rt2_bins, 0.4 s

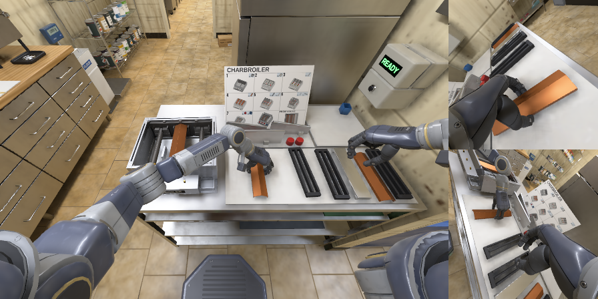R 395 -402 237, 0 0 -100, 77 64 0, 26, tips 15 27 125, 24 68 126, 6 67 126, -10 40 66, -21 39 60. L 478 -144 22, 0 0 -100, 0 100 0, 51, tips 15 -13 124, 24 -79 126, 6 -79 125, -10 -40 59, -21 -40 54. Base. Head 0 52. Camera 108 -2 647, 61 0 -79, 0 -100 0

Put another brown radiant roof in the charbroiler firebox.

0 128 128 128 128 128 128 185 128 128 128 128 128 128 128 128 128 128 128 128 128 128 128 132 144 148 130 128 128 160 128 128 128 128 128 128 128 128 128 128 127 127 128 127 126 128 128 128 128 128
